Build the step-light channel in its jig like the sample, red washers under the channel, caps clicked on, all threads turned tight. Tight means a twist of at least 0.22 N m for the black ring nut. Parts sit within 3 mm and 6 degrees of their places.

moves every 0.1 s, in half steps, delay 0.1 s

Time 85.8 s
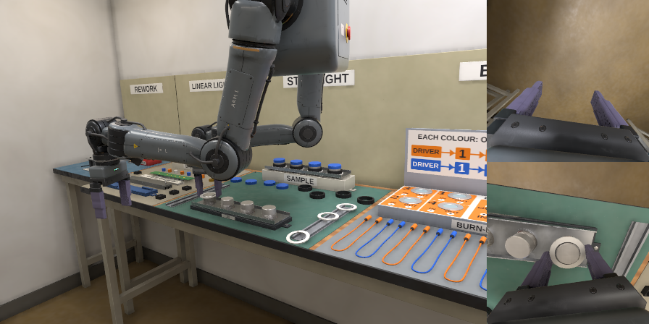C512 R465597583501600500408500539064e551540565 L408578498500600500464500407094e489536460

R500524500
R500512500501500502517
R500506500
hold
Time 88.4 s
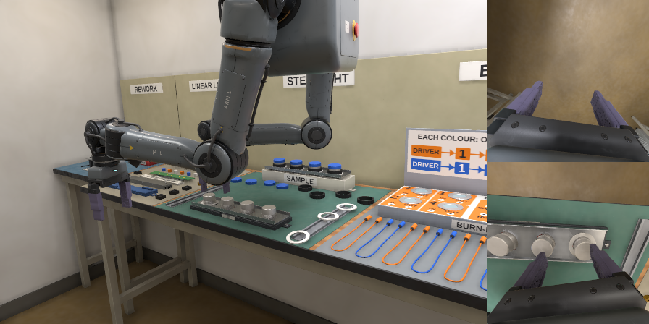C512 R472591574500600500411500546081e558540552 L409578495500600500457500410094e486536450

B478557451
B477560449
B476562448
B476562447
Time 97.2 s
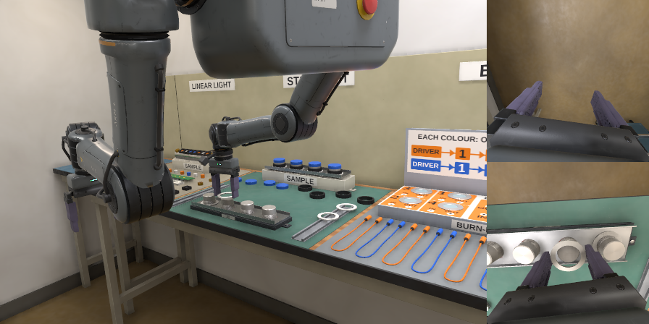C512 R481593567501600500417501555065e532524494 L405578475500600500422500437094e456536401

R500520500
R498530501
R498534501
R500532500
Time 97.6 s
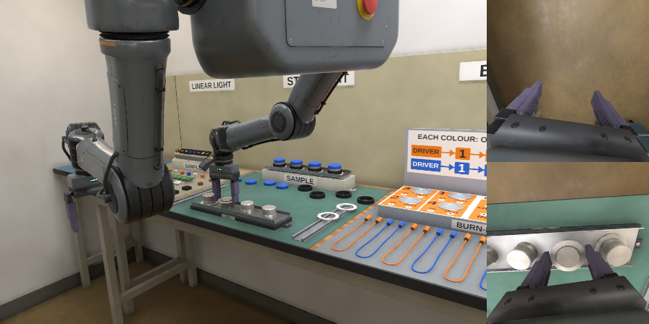C512 R481598567501600500417501555065e531523495 L405578475500600500422500437094e456536401

R502524499
R500514500501500502516
hold
R500502500
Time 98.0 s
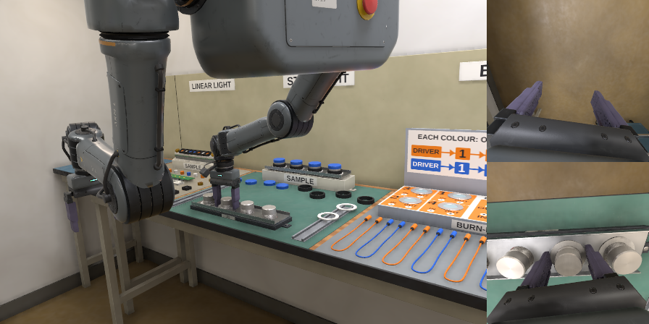C512 R481603567500600500417500555065e530522495 L405578475500600500422500437094e456536401

hold
hold
hold
R500486500
R500472500
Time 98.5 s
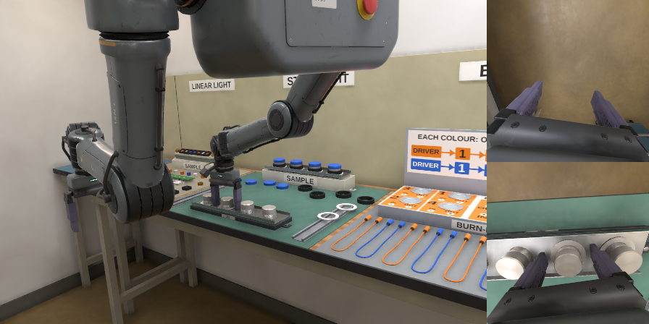C512 R481603567500600500417500555081e530522495 L405578475500600500422500437094e456536401

R505456498
R515446495
R542462486499498498500
R573486472499496498500
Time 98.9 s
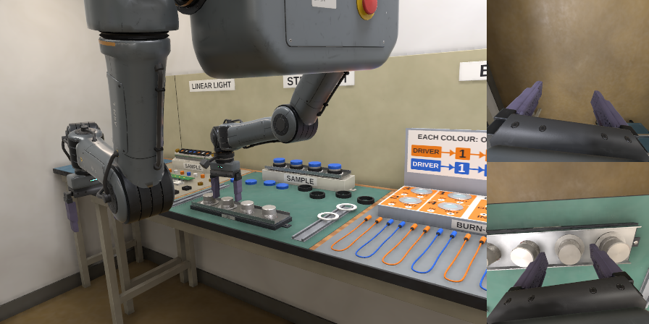C512 R482594566500600500416500555081e533525493 L405578475500600500422500437094e456536401

R601500460500494500500
R619502457500494500500
R625502456
R625502456497496499500
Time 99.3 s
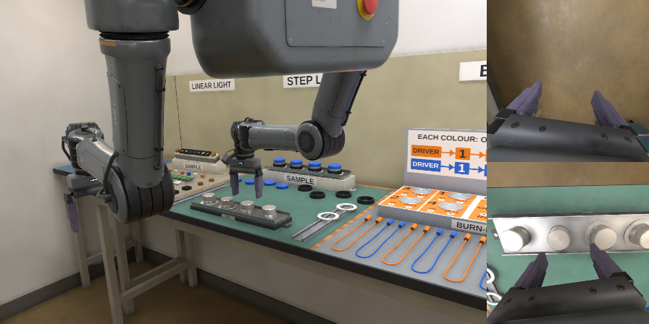C512 R502591559500600501414500552081e548535481 L405578475500600500422500437094e456536401

R624502454497494499500
R624500454500494500500
R624502454500494500500
R622502455499494498500
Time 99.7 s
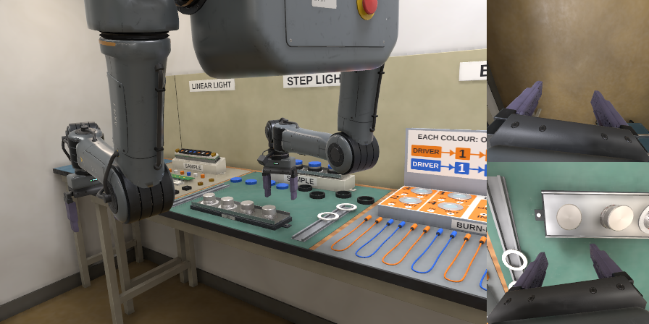C512 R530591548500600500413500548081e562540464 L405578475500600500422500437094e456536401

R617500458499494498500
R605500461500496500500e502498440
R577504471500496500500e495498459
R547508484e497498477
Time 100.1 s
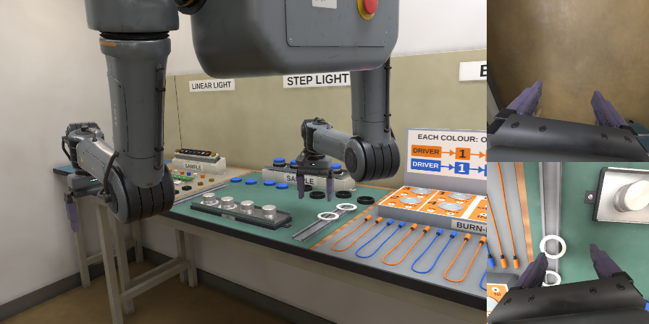C512 R555591539499600500411499545081e566540449 L405578475500600500422500437094e456536401

R522518495e500500491
R505526498e499500498
R499524498
R500516500
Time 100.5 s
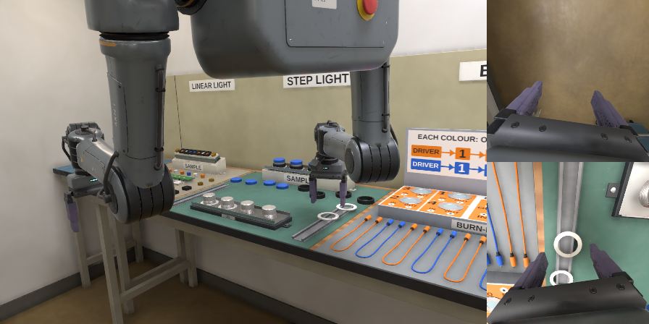C512 R562595536500600500410500544081e565540446 L405578475500600500422500437094e456536401

R501508502
hold
hold
hold
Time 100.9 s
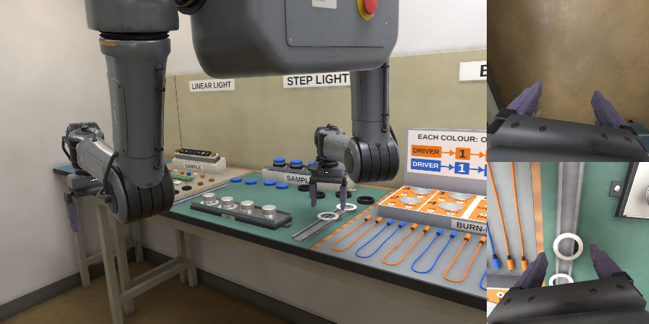C512 R562597536500600500410500544081e565540446 L405578475500600500422500437094e456536401

hold
R500506500
R500516500
R499528498
R499536498
R500530500
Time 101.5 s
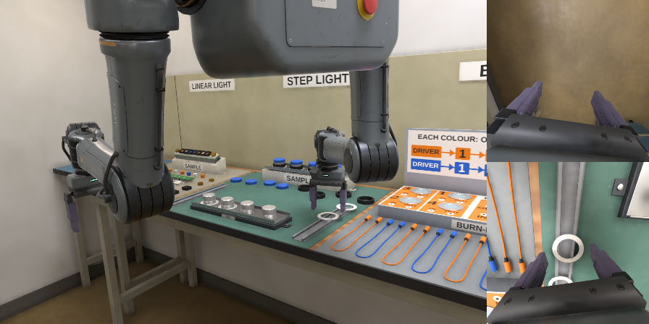C512 R562601536500600500410500544081e565540446 L405578475500600500422500437094e456536401

R500518500
R500508500
hold
hold
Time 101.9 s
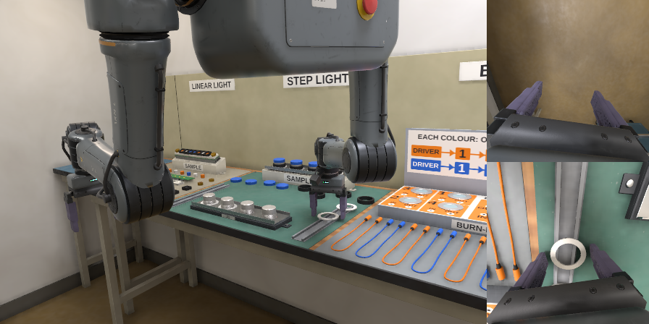C512 R562605536500600500410500544081e564540446 L405578475500600500422500437094e456536401

R500500500500500500480
R500500500
hold
hold
hold
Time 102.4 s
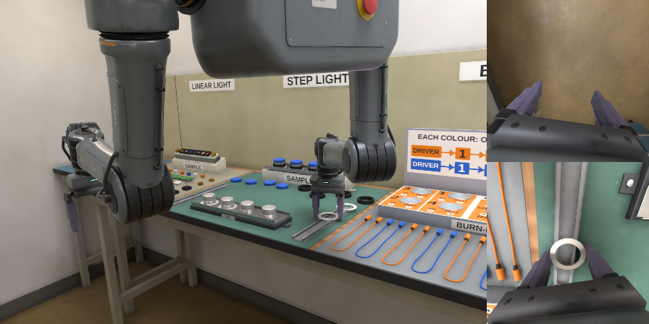C512 R562605536500600500410500544065e564540446 L405578475500600500422500437094e456536401

hold
R500500500500500500496
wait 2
R495488502
R485474505
R459450511
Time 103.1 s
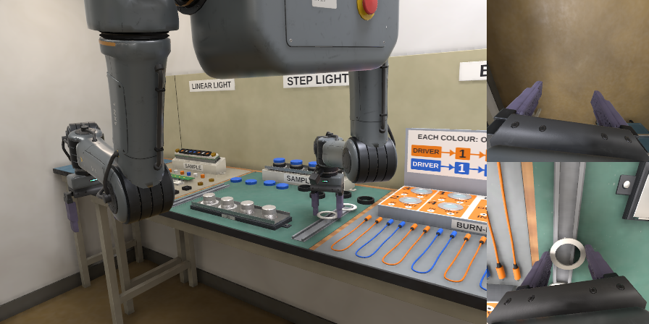C512 R561603537500600500410500544064e564540446 L405578475500600500422500437094e456536401

R429434518
R404446525
R392468528
R384486529500500500500
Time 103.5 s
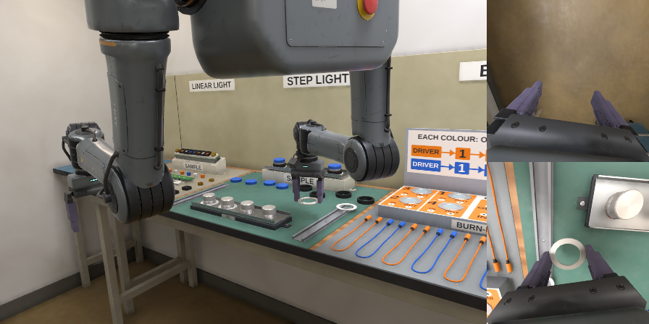C512 R544592541500600500410500544064e567540452 L405578475500600500422500437094e456536401

R384496529
R386500528
R386500528
R389500527
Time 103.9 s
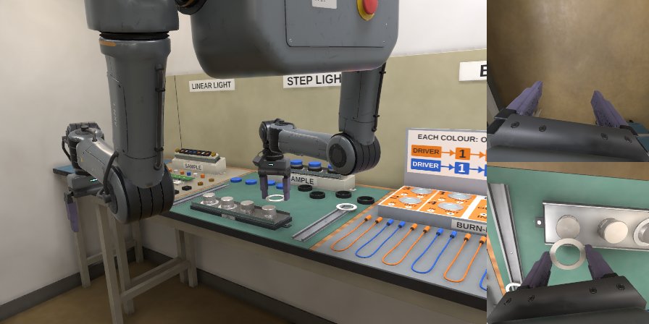C512 R519591547501600500410501544064e561540466 L405578475500600500422500437094e456536401

R399500524
R427500519
R455500511
R480504504
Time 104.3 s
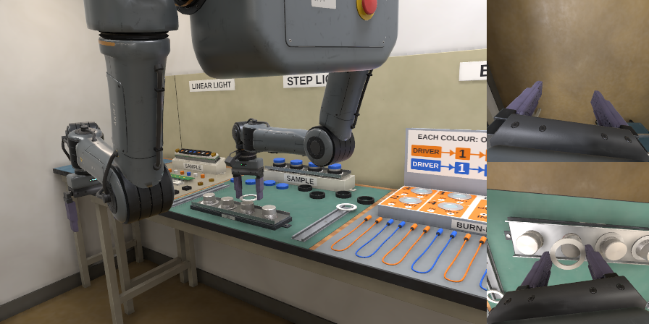C512 R500591553501600500410500544064e550536477 L405577475500600500422500437094e456536401

R496508500
hold
R500504500
hold
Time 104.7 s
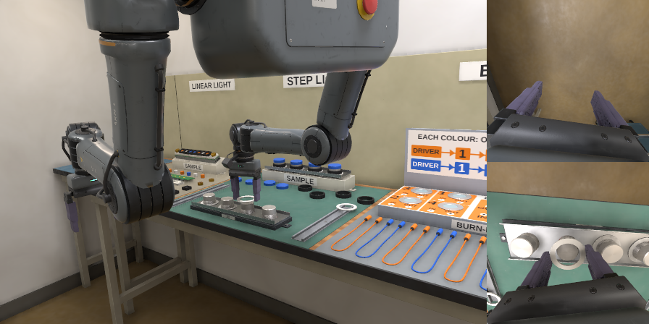C512 R498592553500600500410500544064e548536478 L405578475500600500422500437094e456536401

hold
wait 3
R501504497
R501512497
R501522497
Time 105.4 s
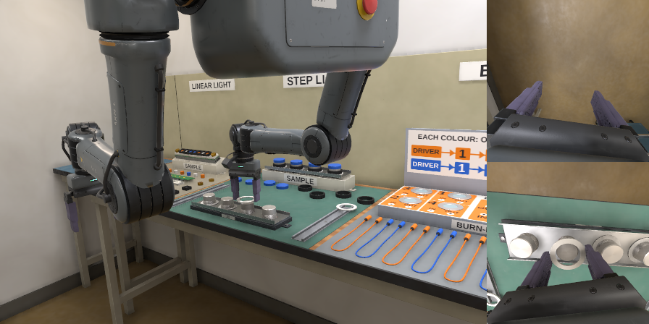C512 R498593553500600500410500544064e548536478 L405578475500600500422500437094e456536401

R500530500
R500534500
R500532500
R500524500
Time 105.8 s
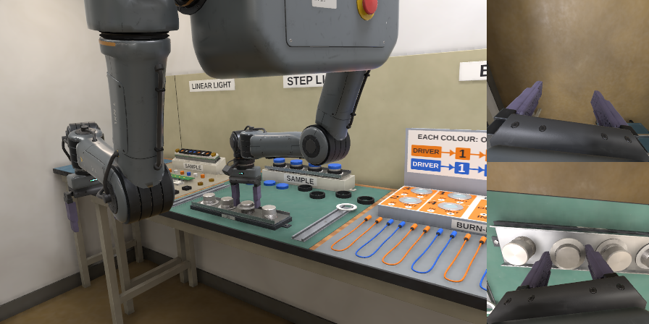C512 R498599552500600500410500544064e547536477 L405578475500600500422500437094e456536401

R500514500500500500516
hold
hold
R500500500
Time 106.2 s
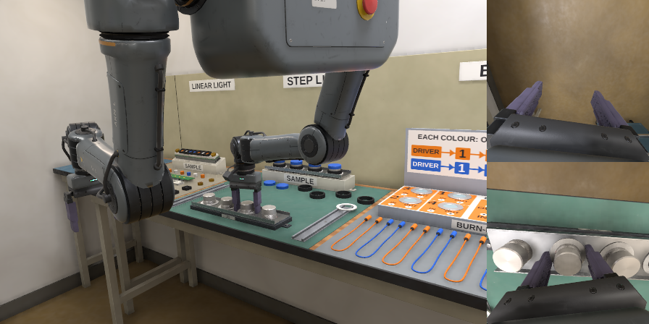C512 R498603552500600500410500544064e547535477 L405578475500600500422500437094e456536401

hold
hold
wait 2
R500488500
R502474499
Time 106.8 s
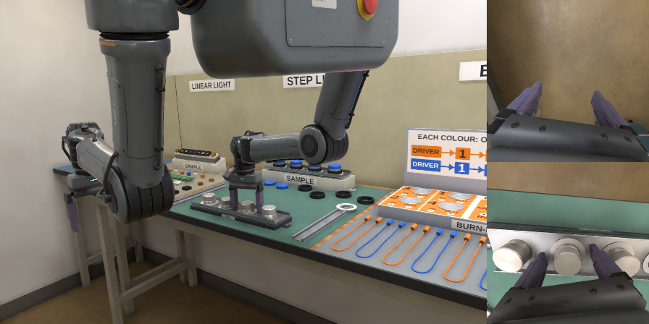C512 R498603552500600500410500544080e547535477 L405578475500600500422500437094e456536401

R504456500
R513446501
R541460504
R573484503
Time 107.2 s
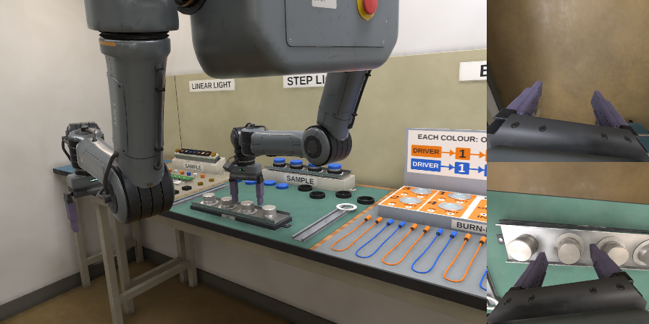C512 R500594552500600500410500544080e549536477 L405578475500600500422500437094e456536401

R602498503
R620502504
R627500506
R629500505
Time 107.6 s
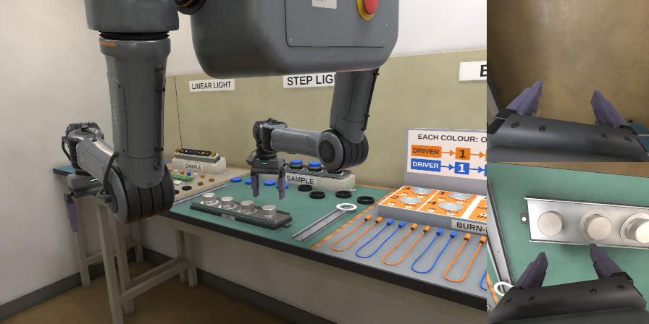C512 R520592553500600500410500544080e558539471 L405578475500600500422500437094e456536401

R629500505
R626500504
R626500504
R624500505
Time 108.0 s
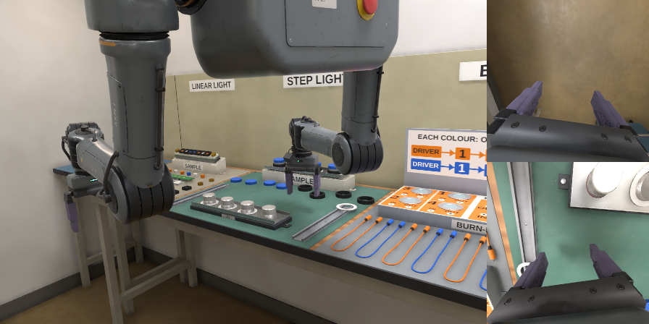C512 R549591554500600500410500544080e564540465 L405578475500600500422500437094e456536401

R621500506
R609502505
R578504503
R546506502
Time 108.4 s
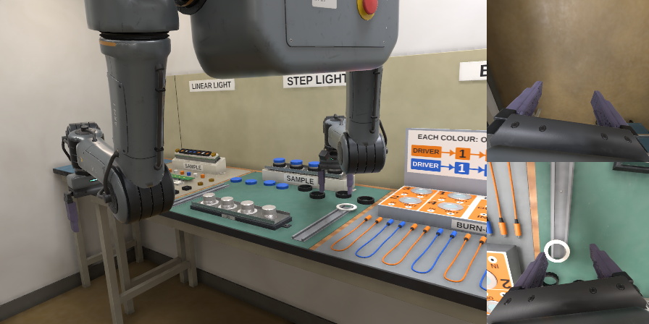C512 R575592555500600500410500544080e566540465 L405578475500600500422500437094e456536401

R520518502
R504526500
R500524500
R500516500
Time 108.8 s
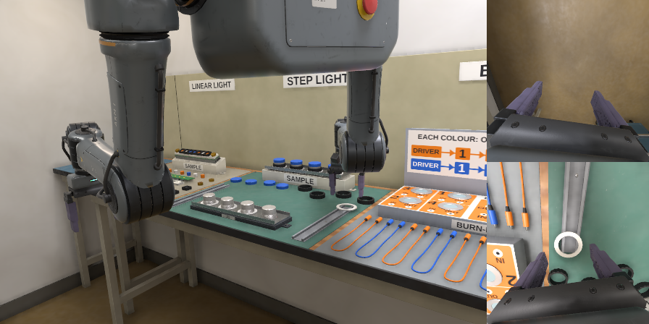C512 R582595555500600500410500544080e566540466 L405578475500600500422500437094e456536401

hold
R498502501
hold
R499500498
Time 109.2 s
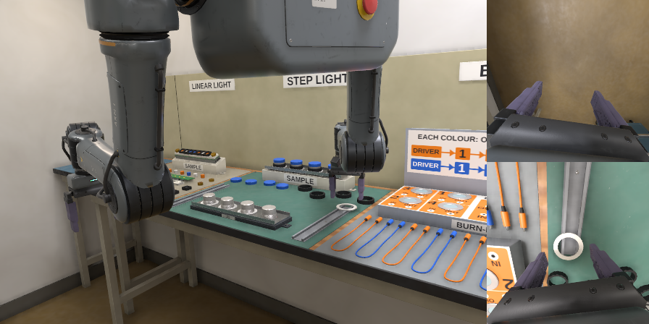C512 R582597555500600500410500544080e566540466 L405578475500600500422500437094e456536401

hold
hold
hold
R500506500
R500514500
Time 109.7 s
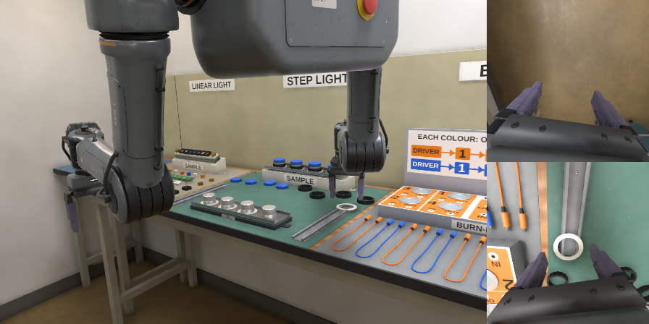C512 R582597555500600500410500544080e566540466 L405578475500600500422500437094e456536401

R500528500
R500536500
R500530500
R500518500
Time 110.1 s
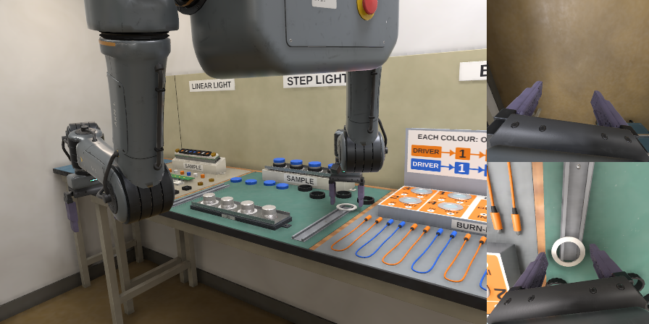C512 R582604555500600500410500544080e566540466 L405578475500600500422500437094e456536401

hold
R500502500
R500500500500500500480
hold
R500500500
hold
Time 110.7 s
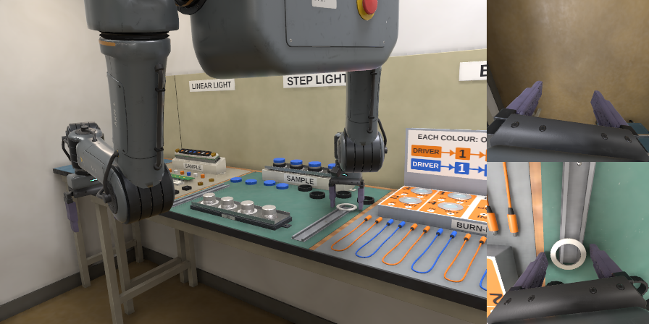C512 R582605555500600500410500544080e566540466 L405578475500600500422500437094e456536401

hold
hold
hold
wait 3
R495490498
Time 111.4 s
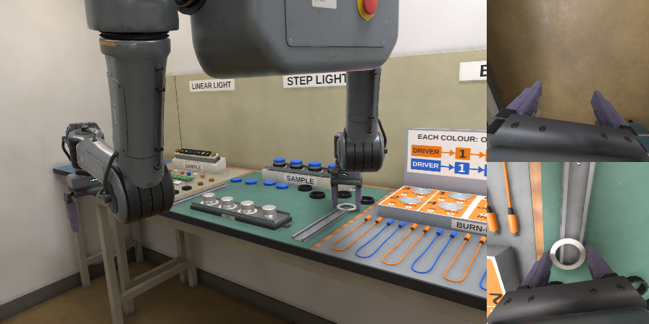C512 R582605555500600500410500544065e566540466 L405578475500600500422500437094e456536401

R483474496
R456450489
R424432481
R401446473
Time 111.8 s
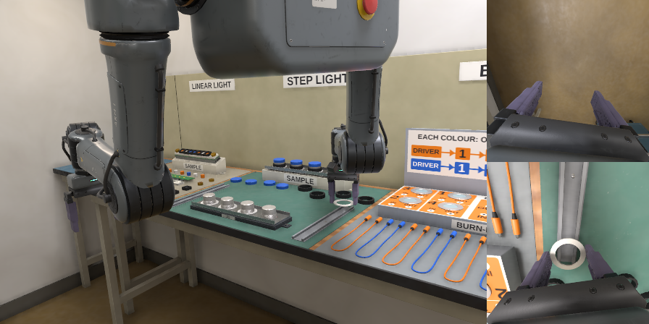C512 R577599554500600500410500544065e565540464 L405578475500600500422500437094e456536401

R389470470
R383488468
R382496469e491500484
R383500468
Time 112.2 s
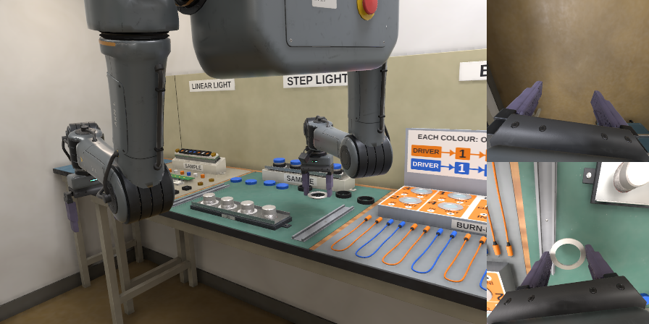C512 R553591548501600500410501544065e566540458 L405578475500600500422500437094e455536401

R384500470
R387500471
R395500474
R422500482
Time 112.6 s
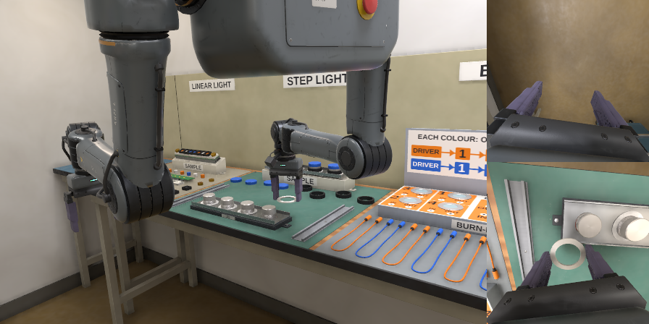C512 R528591541501600500410501544065e565540459 L405578475500600500422500437094e455536401

R453502488
R478504494
R494508496
R500506500
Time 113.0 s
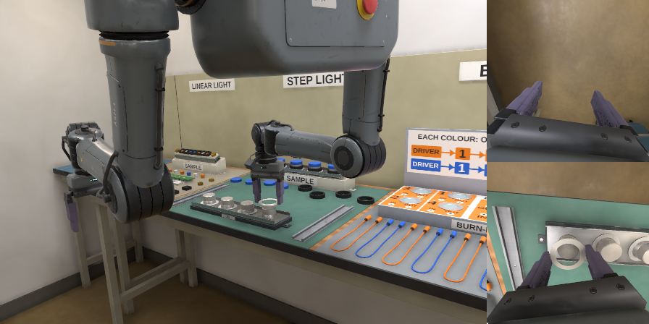C512 R516591538500600500410500544065e563540461 L405578475500600500422500437094e456536401

R500504500
R500502500
hold
hold
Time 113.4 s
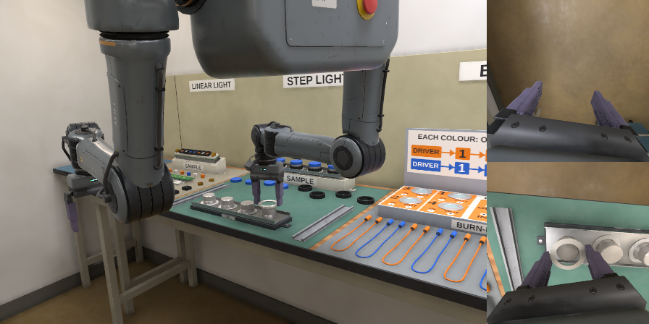C512 R515592538500600500410500544065e562540461 L405578475500600500422500437094e456536401

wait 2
R500504500
R502510499
R502522499
R500532500
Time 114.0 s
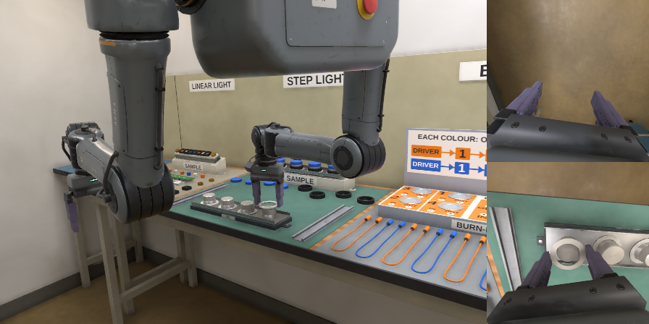C512 R516594538500600500410500544065e562540461 L405578475500600500422500437094e456536401

R500534500
R500532500
R500524500
R500514500500500500516
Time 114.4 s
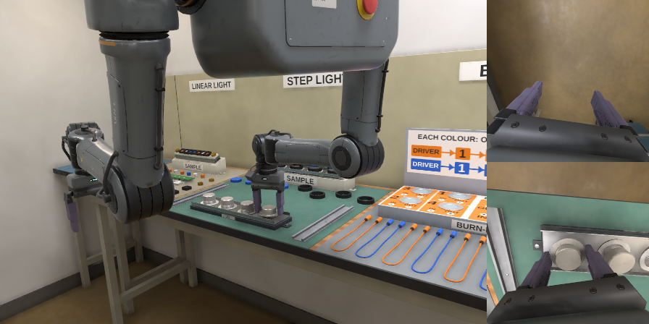C512 R516601538500600500410500544065e561540460 L405578475500600500422500437094e456536401

R500506500
hold
hold
hold
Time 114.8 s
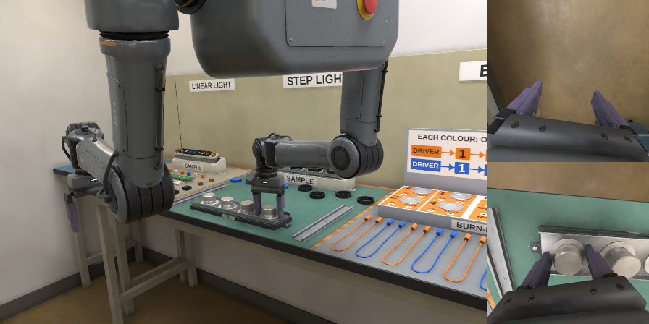C512 R516603538500600500410500544069e561540460 L405578475500600500422500437094e456536401

hold
hold
hold
R500488500
R500474500500500500492
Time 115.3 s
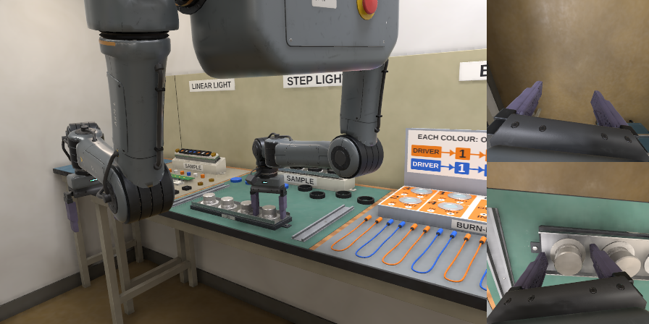C512 R516602538500600500410500544081e561540460 L405578475500600500422500437094e456536401

R503456503
R511448506
R535462515500494500500
R563482525500488500500
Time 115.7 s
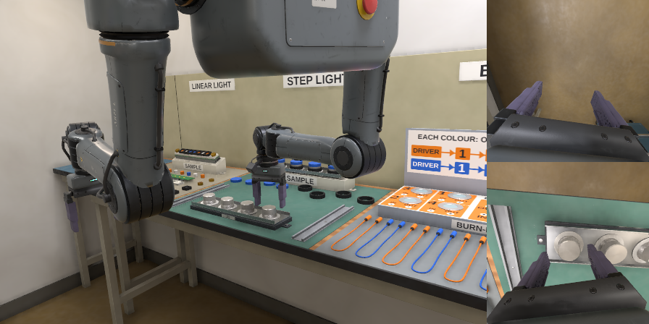C512 R517593539500600500410500543073e562540460 L405578475500600500422500437094e456536401

R590494535500484500500
R604498544500482500500
R613500549500480500500
R615500548500480500500
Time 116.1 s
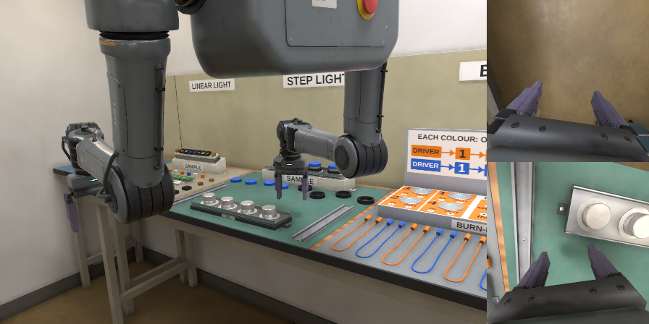C512 R538592547500600500405500531073e563540460 L405578475500600500422500437094e456536401

R617500547500480500500
R617500547502480499500
R615500548501480497500
R615500548499480498500
